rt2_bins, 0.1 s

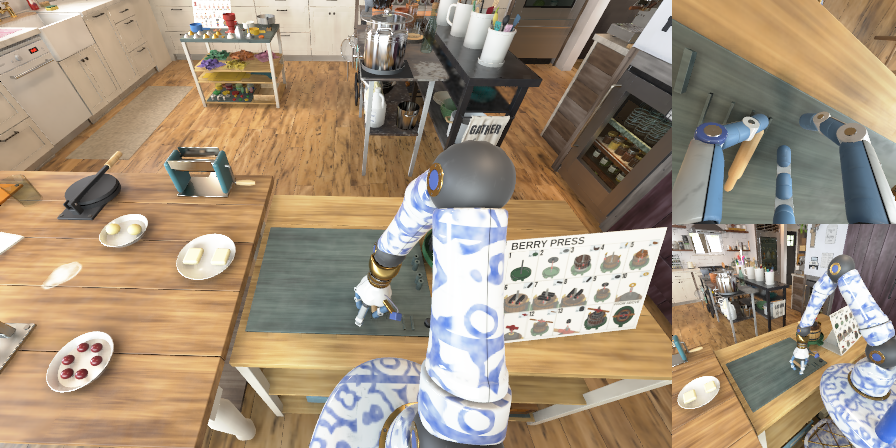R 382 77 29, -14 15 -98, 3 99 15, 42, tips 0 -29 146, 25 14 147, -25 14 147. Base. Camera 19 153 796, 68 1 -74, 2 -100 0

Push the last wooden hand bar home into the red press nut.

0 128 128 135 128 128 128 179 128 128 128 128 128 128 128 128 128 128 128 128
